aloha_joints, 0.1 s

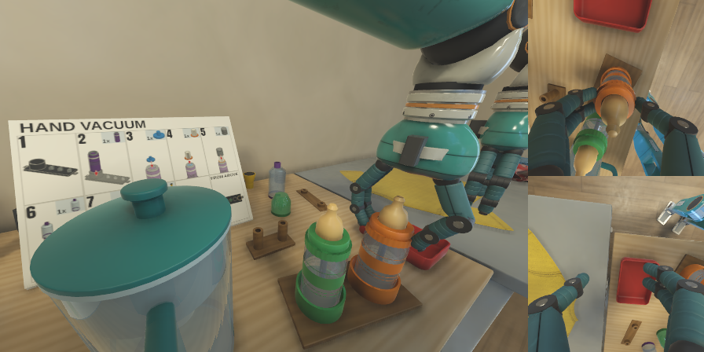R joints 86 88 -88 94 100 -72 -99, 456 -434 915, 0 0 -100, -53 85 0, 76, tips 0 -47 146, 12 46 146, -12 46 147. L joints 110 -4 -87 58 -83 79 -66, 395 -213 907, 5 2 -100, -86 -51 -6, 49, tips 0 33 145, 12 -33 146, -12 -33 146. Torso joints 473. Base. Head -5 21. Camera 200 -9 1065, 93 -9 -35, -10 -100 0
[1.927, -0.065, -1.510, 1.006, -1.444, 1.378, -1.160, 0.39, 0.000, 0.033, 0.145, 0.012, -0.033, 0.146, -0.012, -0.033, 0.146, 1.498, 1.534, -1.529, 1.648, 1.752, -1.258, -1.727, 0.60, 0.000, -0.047, 0.146, 0.012, 0.046, 0.146, -0.012, 0.046, 0.147, 0.473, 0.000, 0.000, 0.000, -0.096, 0.362]

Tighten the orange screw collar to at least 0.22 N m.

[1.911, -0.059, -1.508, 1.025, -1.464, 1.374, -1.533, 0.27, 0.000, -0.002, 0.131, 0.012, -0.004, 0.137, -0.012, -0.004, 0.137, 1.500, 1.535, -1.528, 1.648, 1.752, -1.259, -1.728, 0.60, 0.000, -0.047, 0.146, 0.012, 0.045, 0.146, -0.012, 0.046, 0.147, 0.473, 0.000, 0.000, 0.000, -0.095, 0.361]
